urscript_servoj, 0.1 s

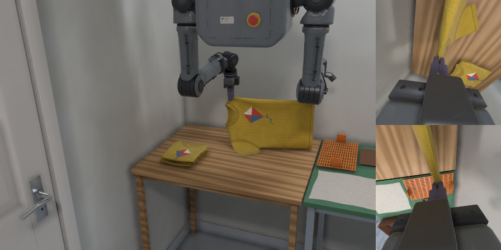R joints -2 -1 -3 104 -17 -93 -77, 447 -195 258, 15 2 -99, 98 10 16, 3. L joints -8 0 -2 110 -32 -94 -50, 405 197 257, 15 2 -99, -98 -11 -16, 3. Torso joints 698. Base. Camera -1394 -422 841, 84 41 -36, 42 -91 -5
servoj([-0.0330, -0.0256, -0.0461, 1.8076, -0.2927, -1.6225, -1.3411]) # right
rq_move(246) # right
servoj([-0.1324, -0.0015, -0.0329, 1.9126, -0.5519, -1.6352, -0.8786]) # left
rq_move(246) # left
set_torso([0.698])
set_base([0.000, 0.000, 0.0000])

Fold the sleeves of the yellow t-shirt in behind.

servoj([-0.0179, -0.0403, -0.0361, 1.8610, -0.3034, -1.6676, -1.3534]) # right
rq_move(251) # right
servoj([-0.1228, -0.0286, -0.0231, 1.9722, -0.5524, -1.6955, -0.8905]) # left
rq_move(250) # left
